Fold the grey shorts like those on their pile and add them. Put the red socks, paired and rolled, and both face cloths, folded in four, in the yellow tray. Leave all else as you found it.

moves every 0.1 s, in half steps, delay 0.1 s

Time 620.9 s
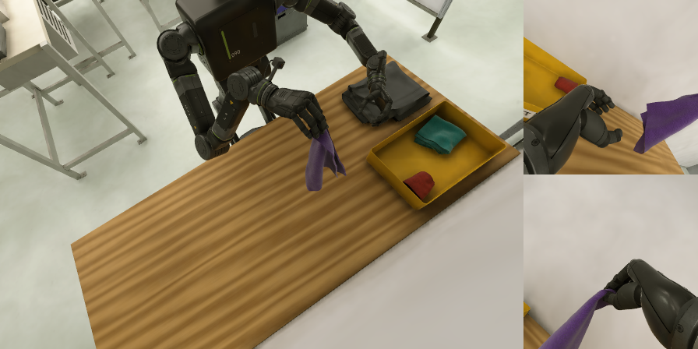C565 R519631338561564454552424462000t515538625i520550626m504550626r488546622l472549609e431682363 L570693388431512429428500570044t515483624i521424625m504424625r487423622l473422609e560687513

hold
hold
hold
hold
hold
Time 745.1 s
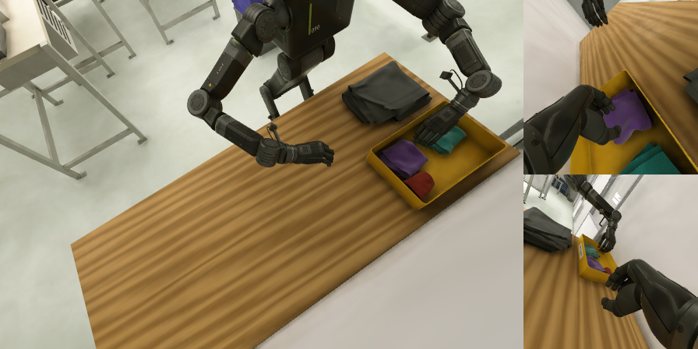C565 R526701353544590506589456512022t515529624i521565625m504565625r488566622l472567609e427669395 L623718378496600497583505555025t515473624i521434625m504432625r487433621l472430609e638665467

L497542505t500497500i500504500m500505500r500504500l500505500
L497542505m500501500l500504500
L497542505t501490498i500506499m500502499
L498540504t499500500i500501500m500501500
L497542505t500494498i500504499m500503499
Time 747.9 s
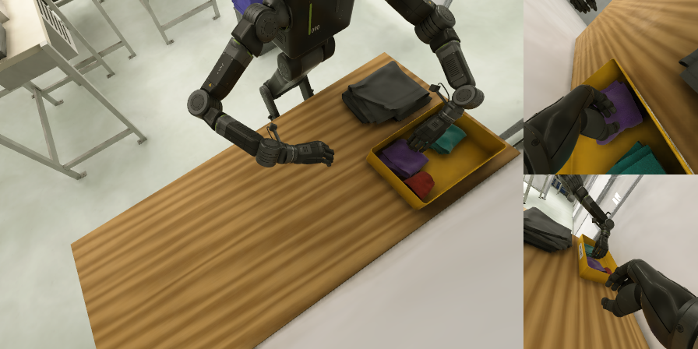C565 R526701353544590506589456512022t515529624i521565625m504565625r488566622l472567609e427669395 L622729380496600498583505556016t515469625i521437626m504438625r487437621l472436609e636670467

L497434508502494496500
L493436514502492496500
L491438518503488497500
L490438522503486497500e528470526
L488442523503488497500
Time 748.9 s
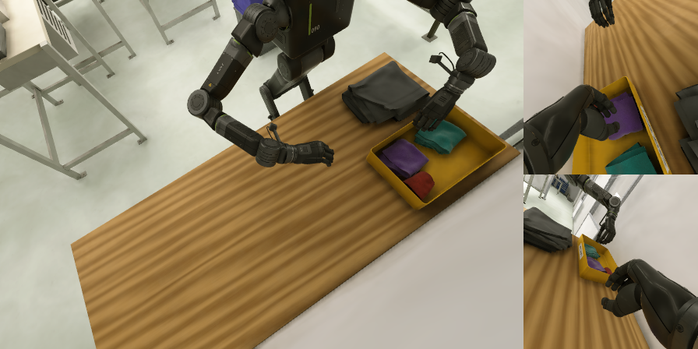C565 R526701353544590506589456512022t515529624i521565625m504565625r488566622l472567609e427669395 L618705386502600501574498568016t515469625i521438626m504438625r487437621l472436609e646660477

hold
R495492507498504501500t500497500i500503500m500503500r500503500l500503500 L505482522500490500500t500502500i500498500m500498501r500498500l500497500
R492486512500508503500t500491500i500508500m500508500r500508500l500509500 L511466541498478501500t500508500i500492500m500492501r500492500l500492500
R489484515500508503500t500486500i500513500m500513500r500510500l500514500 L515460548498474501500t500513500i500487500m500487501r500490500l500488500
R490484513500508503500t500483500i500516500m500515500r500515500l500515500 L516466550498474501500t500517500i500484500m500484500r500484500l500485500
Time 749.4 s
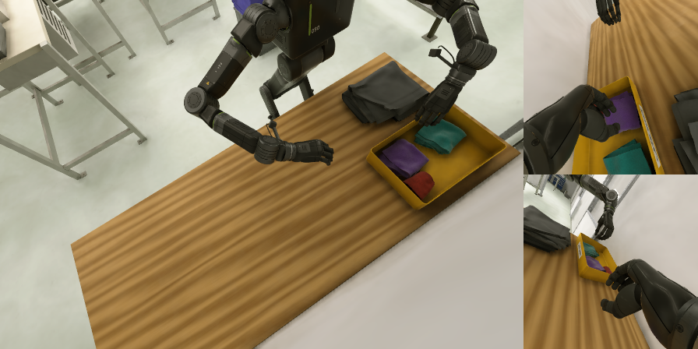C565 R525700355542590504590457508037t515521625i521573625m504573625r488573622l472576609e423665396 L620700393501600501565499576030t515475625i521430626m504431626r487430622l472428609e649658485

R491484511500508503500t500482500i500518500m500516500r500513500l500516499 L515466545498476501500t500518500i500483500m500483500r500484500l500483500
R491486511500508503500t500482500i500518500m500518500r500516500l500515497 L516470544500476500500t500518500i500483500m500484500r500482500l501485499
R489486512500508503500t501485500i500517500m500519500r500519500l500514495 L516470544500474500500t500518499i500482499m500482499r500484500l501487497
R489486512500508503500t500484499i500513500m500517500r500518499l501510495 L515472545498476501500t500517499i500484499m500482499r500483500l501488495
R489484512501508504500t500489498m500511500r500511499l500507496 L516474547498476501500t500515498i500489499m500484499r500485500l500488494
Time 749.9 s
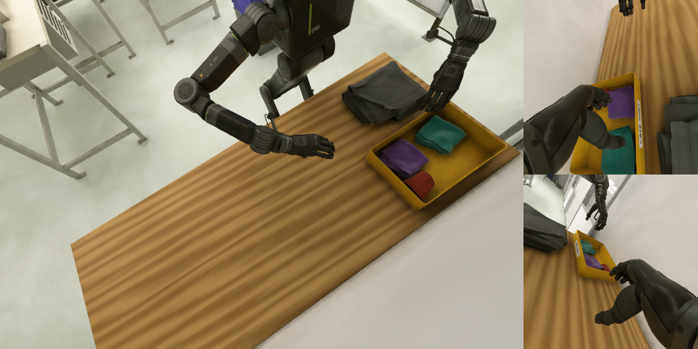C565 R522696357540592501592460501092t515494625i521601625m504601625r488600622l472598606e418656398 L624692405500600499545500589086t515503624i521402625m504403625r487404622l473404607e653654500

R491484511501508504500i500505499r500507499l500506497 L518476545500476500500l499492496
R491486511500508503500 L518478545498476501500i500496499m500496500r500495500l499495497
R492486512500508503500e488454505 L518480545498476501500
R492486512500508503500e488472510 L518480545498474501500
R491486511500508503500e487494516 L518480543497474500500
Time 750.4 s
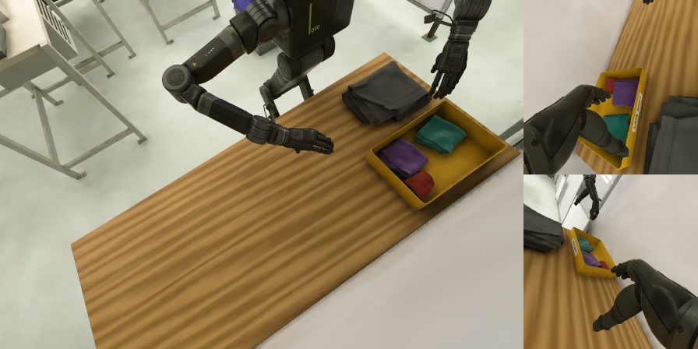C565 R519692360537593498593463494096t515488623i521606624m504606625r488606621l472604603e414645400 L629686417500600498522502597096t515512623i521395624m504394625r487393622l473398604e654649516

R489486512500508503500e488510520 L519484544497476500500
R489486512500508503500e488520523 L519484544497476503500
R491486511500508503500e490522522 L519484544497476503500
R491488508501508504500e494522518 L517488541497478500500
R494490505e496512511 L511492525499486498500
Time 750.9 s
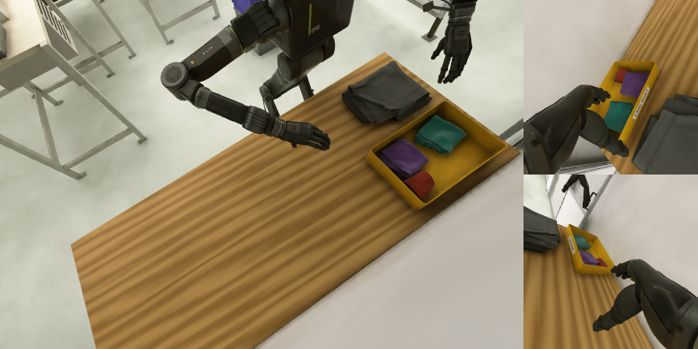C565 R516689363534594495593465487096t515488623i521606624m504606625r488606621l472604602e411649405 L634682428500600494500506600096t515512623i521395624m504394625r487393622l473399604e652644531

hold
hold
L502500496501500502500
L502500499
hold
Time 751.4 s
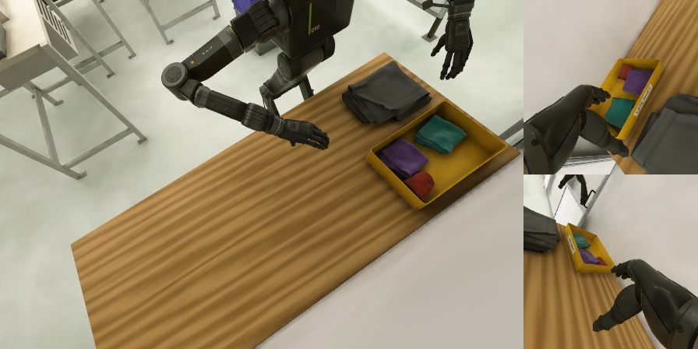C565 R516689363534594495593466486096t515488623i521606624m504606625r488606621l472604602e411650406 L634682429500600495497505600096t515512623i521395624m504394625r487393622l473399604e652643532

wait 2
R500500497 L502500499
R502500496
L500500497
hold
R500500500
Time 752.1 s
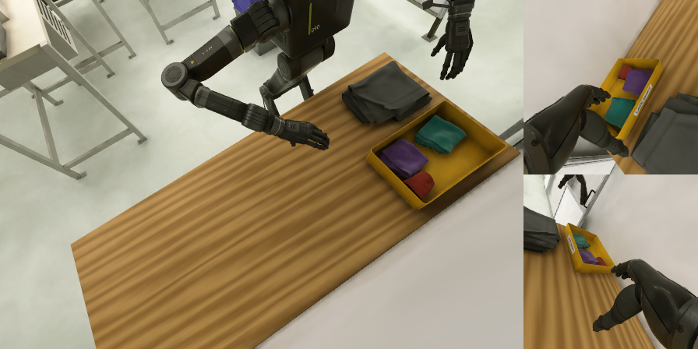C565 R516689363534594495593466486096t515488623i521606624m504606625r488606621l472604602e411649405 L634682429500600495497505600096t515512623i521395624m504394625r487393622l473399604e652643531

hold
hold
hold
hold
hold
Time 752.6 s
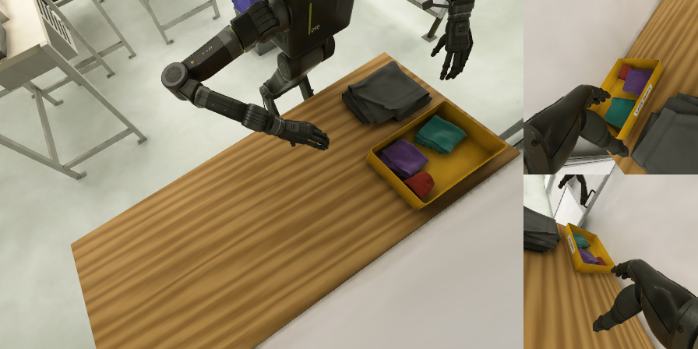C565 R516689363534594495593466486096t515488623i521606624m504606625r488606621l472604602e411649405 L634682429500600495497505600096t515512623i521395624m504394625r487393622l473399604e652643531

hold
hold
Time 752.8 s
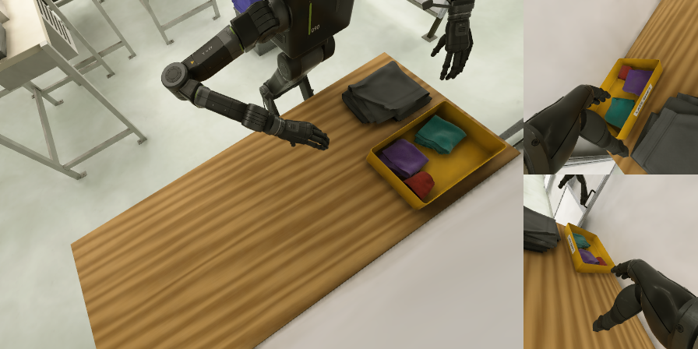C565 R516689363534594495593466486096t515488623i521606624m504606625r488606621l472604602e411649405 L634682429500600495497505600096t515512623i521395624m504394625r487393622l473399604e652643531

hold
hold
hold
hold
hold
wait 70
done
